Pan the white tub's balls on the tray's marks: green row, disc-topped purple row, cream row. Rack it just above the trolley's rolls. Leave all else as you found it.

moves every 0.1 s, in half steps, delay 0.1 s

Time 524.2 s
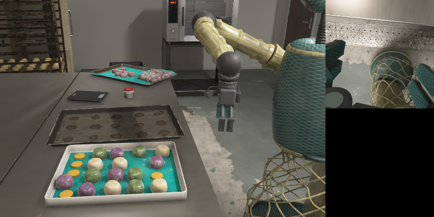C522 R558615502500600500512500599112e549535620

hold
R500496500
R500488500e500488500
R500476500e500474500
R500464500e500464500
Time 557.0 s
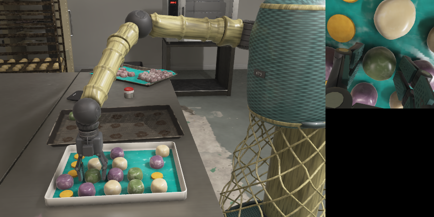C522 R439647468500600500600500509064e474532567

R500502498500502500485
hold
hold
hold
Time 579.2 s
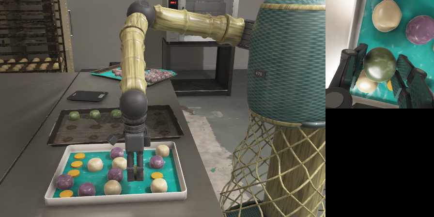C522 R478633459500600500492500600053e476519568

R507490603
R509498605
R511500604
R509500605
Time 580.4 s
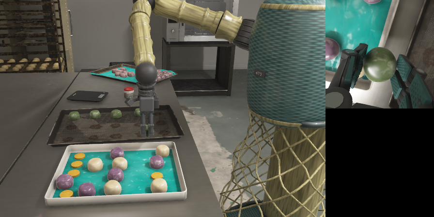C522 R484630527500600499492501600053e480509633

R509502605
R509502605
R509502605
R507502605
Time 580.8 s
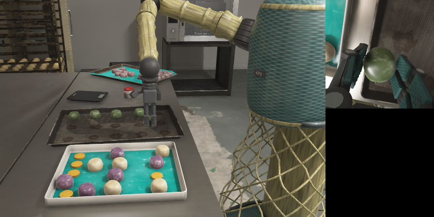C522 R486630551500600499492501600053e490512658

R507502605e567536620
R510502607e578546623
R509502605e586554621
R508504599e589562612
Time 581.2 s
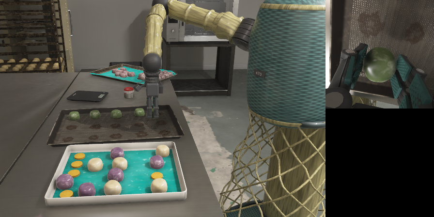C522 R489630574500600499492501600053e506521684

R506504591e594572605
R506504583e595586592
R507504577
R506506573
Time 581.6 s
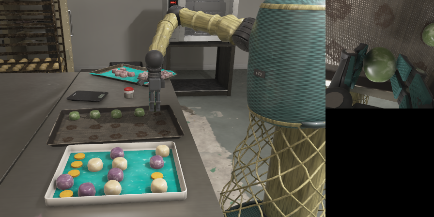C522 R490630593500600499492501600053e527540705

R506508573
R506508575e605602550
R507512577e600576539
R505536571e583550529
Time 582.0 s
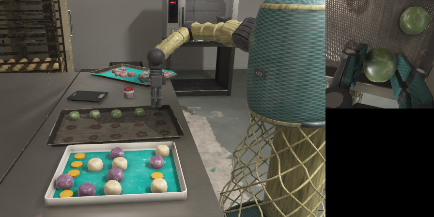C522 R492631609500600499492501600053e550561716

R503562555e560536518
R499566531
R499556511
R500538500
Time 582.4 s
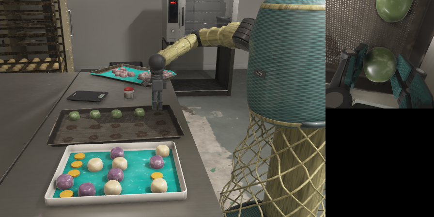C522 R492643619500600500492500600053e556565718

R500524498
R500510498
hold
hold
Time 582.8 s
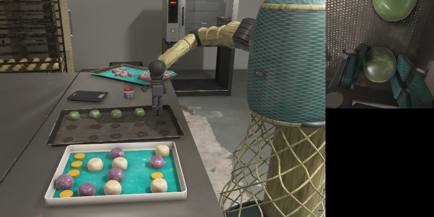C522 R493647619500600500492500600053e556564718

hold
hold
R499498496
hold
hold
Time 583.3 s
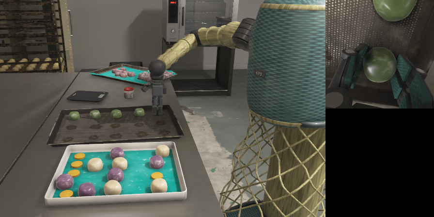C522 R492647619500600500492500600053e555564718

hold
R500500498500500500511
hold
hold
hold
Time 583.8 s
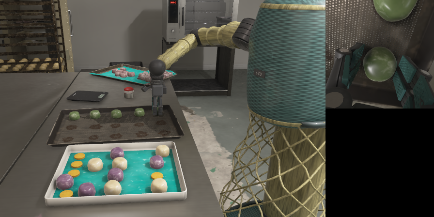C522 R492647619500600500492500600064e555564718

R499494496
R499482496
R499460496
R498432492
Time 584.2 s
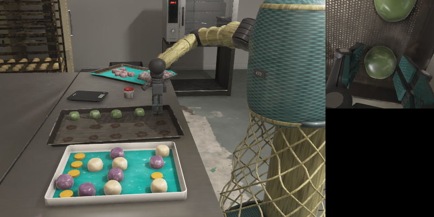C522 R492644619500600500492500600064e556564718

R499422471
R499432438
R498454416
R498478408
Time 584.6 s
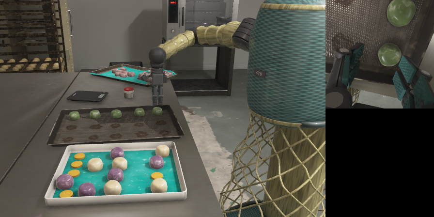C522 R493628608499600500492500600064e545557715

R500492409
R502496407
R501498403
R499500397500502498500e391420408
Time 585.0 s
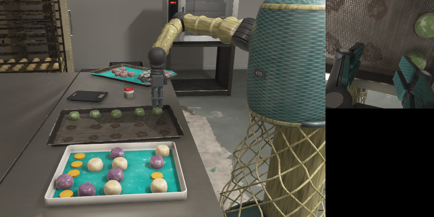C522 R493627589500600501492499600064e521536700

R500500393e394430394
R500500391498504500500
R499500387
R501502386498502500500
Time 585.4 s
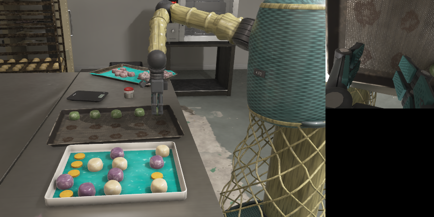C522 R493627566500600501495499600064e498521675

R500502385
R501502386500504498500e437478378
R499502387e445488384
R498504385498502500500
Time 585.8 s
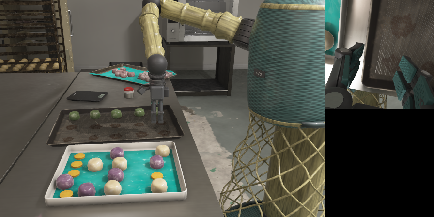C522 R494627542500600501497499600064e484515648

R500504385498502500500
R500504385498504500500
R499506387
R499506387
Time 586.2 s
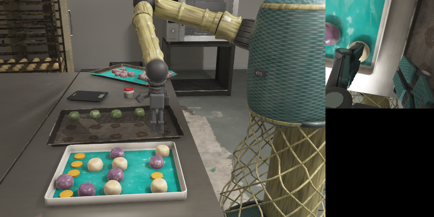C522 R494627521500600501499499600064e478513628

R499508387e482512393
R498510391
R500514401
R500518426
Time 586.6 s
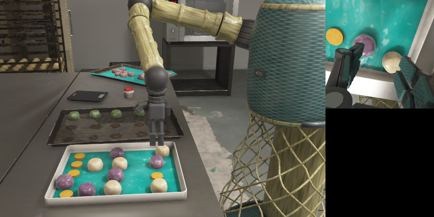C522 R494628498500600501499499600064e474514604

R500524459
R498520484
R497512497
hold
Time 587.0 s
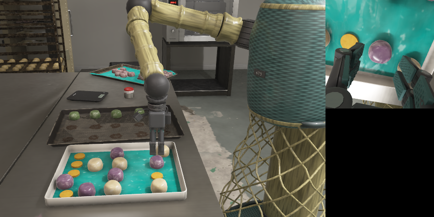C522 R494632490500600500499500600064e473517593

hold
hold
hold
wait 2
R500504498
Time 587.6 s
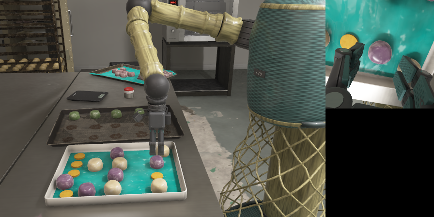C522 R494632490500600500499500600064e473517593

hold
hold
hold
R498510499
R498522499
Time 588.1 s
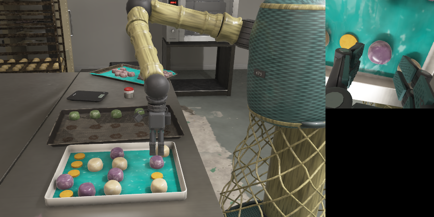C522 R494633491500600500499500600064e473517593

R500542500
R500554500
R498552499
R500542498
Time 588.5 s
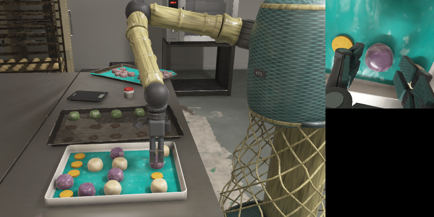C522 R494643491500600500499500600064e472523591

R500530498
R500522498
R500512498
hold
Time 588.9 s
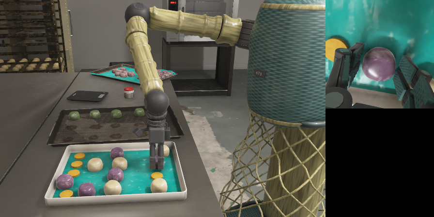C522 R494647491500600500499500600064e471526589

hold
R500502498500500500485
hold
hold
hold
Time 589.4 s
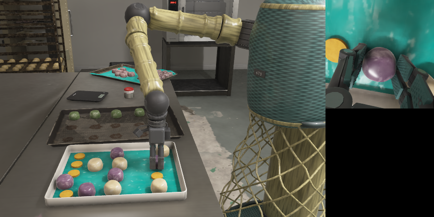C522 R494647491500600500499500600053e471525589

hold
hold
R498490499
R498472499
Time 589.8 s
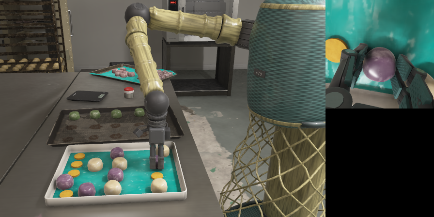C522 R494647491500600500499500600053e471525590

R496446501
R487430507e505464538
R461436526
R436458549
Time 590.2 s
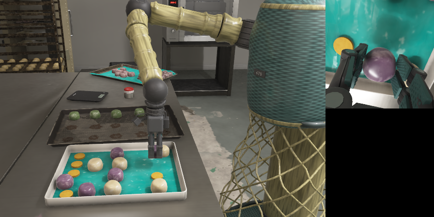C522 R491634494500600500499500600053e473518597

R420480561
R417494566
R417498564
R415496564
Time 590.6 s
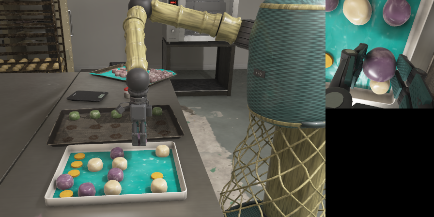C522 R473630508500600500499500600053e474517614

R415498564
R415500566
R417502566
R415502564
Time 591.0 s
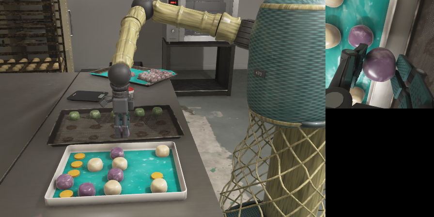C522 R457630521500600500499500600053e476518625

R415502564e511518551
R415502566
R415502566
R417500564
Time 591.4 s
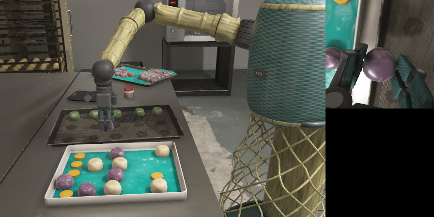C522 R436630537501600500499500600053e478522638

R417502564
R415502566
R415502566
R415502564
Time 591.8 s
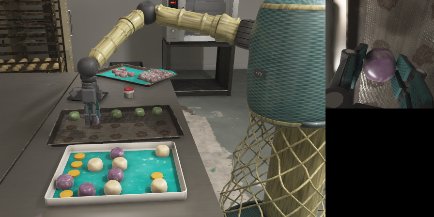C522 R418630552501600500499500600053e480525643

R417504564
R417506564
R415506566
R419512563
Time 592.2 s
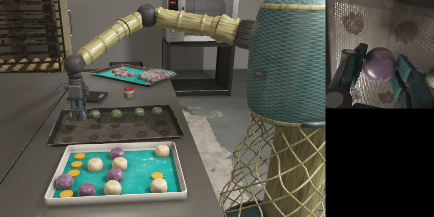C522 R400631566501600500499500600053e480529644

R434538549
R453562534
R473568517
R491558504
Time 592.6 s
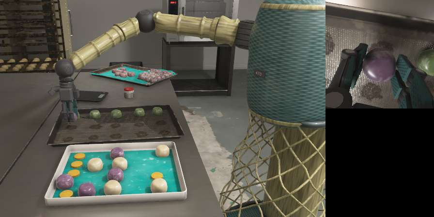C522 R389640575501600500499500600053e478535642

R501540496
R503524495
R501512496
hold
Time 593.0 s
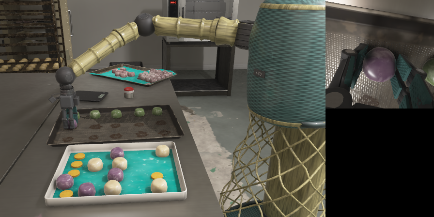C522 R389648575500600500499500600053e477539640

hold
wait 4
R501500498
hold
R499500496
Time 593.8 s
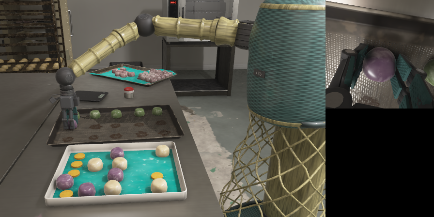C522 R389648575500600500499500600053e477539640

hold
R500502498500500500512
hold
hold
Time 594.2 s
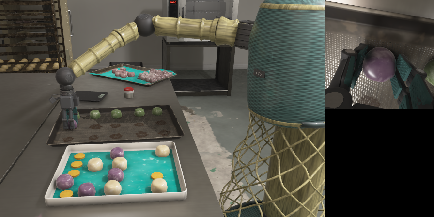C522 R389648575500600500499500600059e477539640

hold
R499500496
R499490496
R500474498
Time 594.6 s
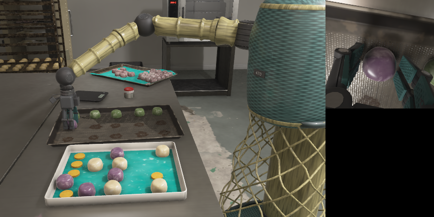C522 R389647575500600500499500600065e477539640

R501448496
R506426490
R524424471502504500500
R543438450502506500500
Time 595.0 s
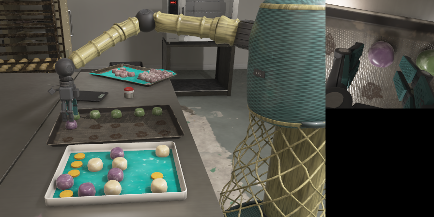C522 R392633572500600500500500600065e479532643

R559462432500508500500
R568484424500510498500
R568498425500512498500
R561500429500514498500
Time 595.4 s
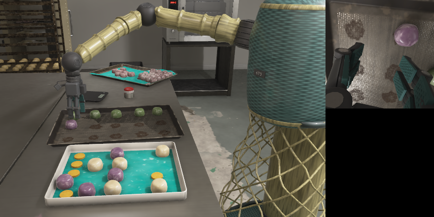C522 R406627558500600500507500600065e479526642

R548500443500524498500
R538500455500532500500
R534500463500536500500
R532500463500536498500
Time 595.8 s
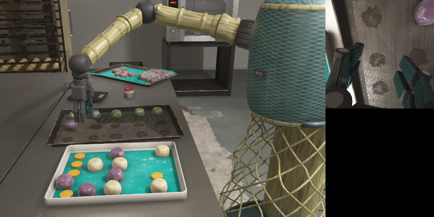C522 R415627548499600500529500596065e478523638

R533500459500536498500
R535502456500536500500
R535502458500536500500
R536502460500536498500
